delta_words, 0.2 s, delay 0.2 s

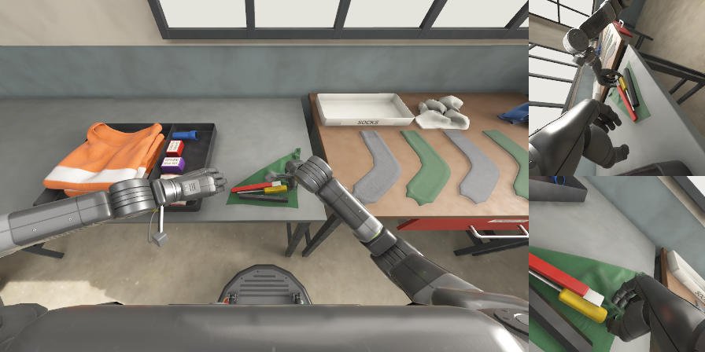R 95 545 352, 0 100 0, -9 0 100, 27, tips 15 26 124, 21 68 125, 4 69 125, -12 67 122, -28 69 109. L -167 480 293, 0 81 58, -98 12 -17, 35, tips 15 -22 124, 21 -72 125, 4 -72 125, -12 -72 122, -28 -74 109. Base. Head 0 52. Camera 561, 0 82 58, 100 0 0

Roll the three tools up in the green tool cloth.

R left 2 away 6 close 27t504539483i499475492m501486496r500493500l500493500 L right 0 close 1t500500500i500500500m500500500r500500500l500500500 B500500500
